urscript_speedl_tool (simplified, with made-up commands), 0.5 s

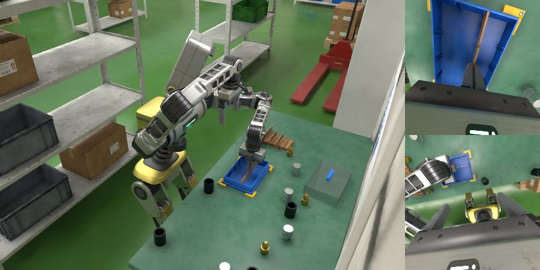R 111 683 1138, 0 100 0, -51 0 -86, 110. L 232 1011 1191, 0 100 0, 86 0 -51, 2. Base. Camera 1059, 1 57 82, 100 -1 0

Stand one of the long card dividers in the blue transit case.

right: speedl(in_tool([0.000, 0.000, 0.000, 0.00, 0.00, 0.00]), a=5)
right: rq_move(0)
left: speedl(in_tool([-0.001, -0.001, 0.022, 0.00, 0.00, 0.00]), a=5)
left: rq_move(255)
set_base([0.000, 0.000, 0.000])
